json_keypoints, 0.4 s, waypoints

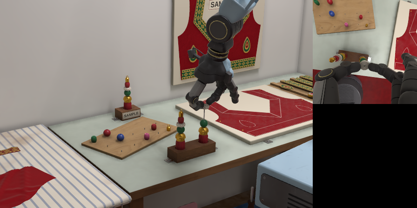R 731 -227 156, 31 -8 -95, 0 -100 8, 18, tips 0 -23 158, 30 107 170, 0 19 161, -30 108 170. Camera -307 873 696, 71 -62 -34, -66 -76 0
{"arm": {"points": [694.5, -217.0, 269.7, 731.3, -207.7, 154.3, 731.3, -245.4, 157.4], "thumb": [0.0, -22.5, 158.0], "index": [30.3, 107.0, 169.7], "middle": [0.0, 18.6, 160.8], "ring": [-30.3, 107.8, 169.6]}}

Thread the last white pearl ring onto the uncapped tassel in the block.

{"arm": {"points": [694.1, -216.7, 261.9, 730.8, -214.6, 147.1, 730.8, -237.9, 149.0], "thumb": [0.0, -19.8, 156.9], "index": [30.3, 107.3, 169.6], "middle": [0.0, 14.3, 159.1], "ring": [-30.3, 107.9, 169.5]}}
